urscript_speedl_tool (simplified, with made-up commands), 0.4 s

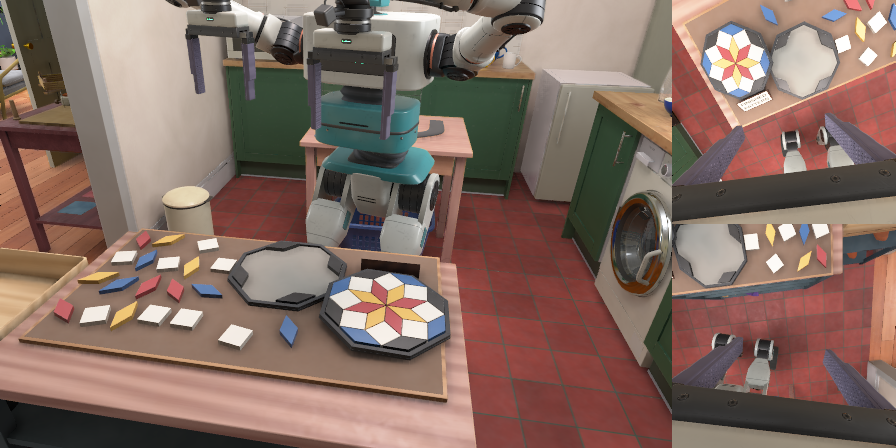R -252 235 1068, 0 100 0, -91 0 42, 128. L 29 248 840, 0 100 -1, -91 0 42, 128. Base. Camera 545, 1 48 88, 100 -1 0

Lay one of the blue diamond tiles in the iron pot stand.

right: speedl(in_tool([0.001, -0.002, 0.000, 0.00, 0.00, 0.00]), a=5)
right: rq_move(0)
left: speedl(in_tool([-0.001, -0.001, 0.000, 0.00, 0.00, 0.00]), a=5)
left: rq_move(0)
set_base([0.100, 0.005, 0.204])
